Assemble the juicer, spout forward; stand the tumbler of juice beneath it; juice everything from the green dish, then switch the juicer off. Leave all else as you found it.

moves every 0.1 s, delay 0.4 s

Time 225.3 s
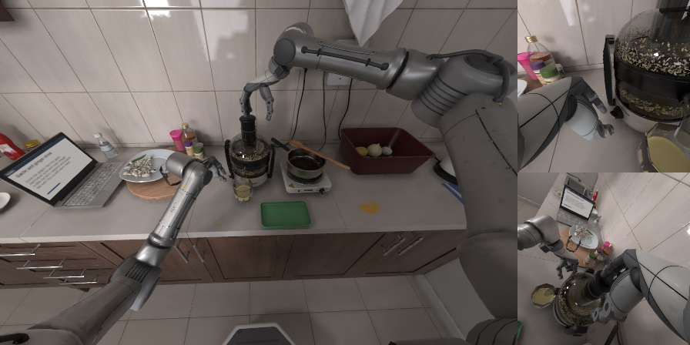C544 R498569392500600500411500546068t512509634i524593636m506593635r489593631e590529328 L461636386549587510520500402014t515471634i516428636m506453580r489456571e418634281 E497543

R500503498
R500503498
Rm501500501
Ri501500499
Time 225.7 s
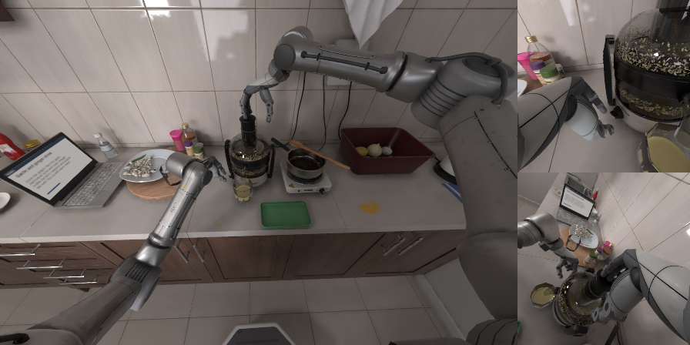C544 R498570393500600501411500546068t512509634i524593636m506593635r489593631e590530328 L461636386549587510520500402014t515471634i516428636m506453580r489456571e418634281 E497543

hold
hold
hold
hold
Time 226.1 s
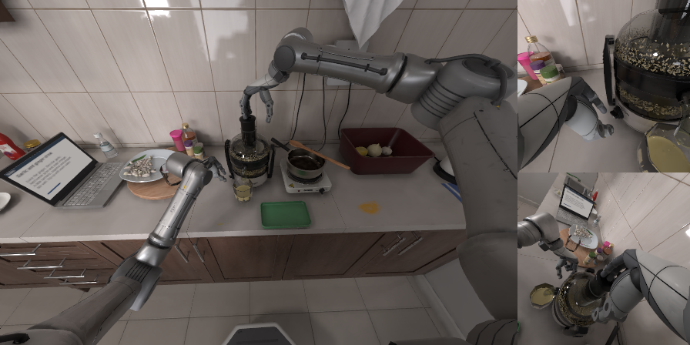C544 R498571393500600501411499546067t512509634i524593636m506592635r489593631e590530328 L461636386549587510520500402014t515471634i516428636m506453580r489456571e418634281 E497543

Ri500500501m500501502
hold
hold
Rm500502501
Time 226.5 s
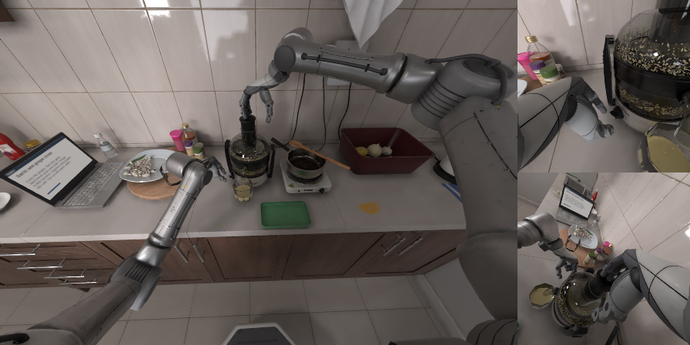C544 R498571393499600501411499546067t512509634i525593635m507592635r489593631e590530328 L461636386549587510520500402014t515471634i516428636m506453580r489456571e418634281 E497543

hold
hold
R500499498
R499495498m501502501
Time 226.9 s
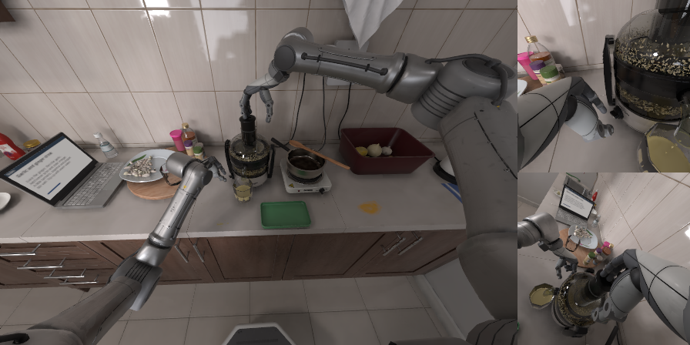C544 R498570393499600501411499546067t512509634i525593636m506592636r489593631e590530328 L461636386549587510520500402014t515471634i516428636m506453580r489456571e418634281 E497543

R499495498
Rm500499499
hold
hold
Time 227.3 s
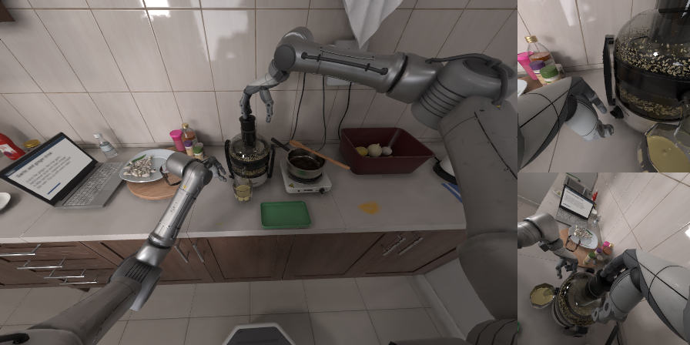C544 R498570393500600501411499546068t512509634i525593636m506594636r489593631e590530328 L461636386549587510520500402014t515471634i516428636m506453580r489456571e418634281 E497543

hold
R500499499
hold
hold
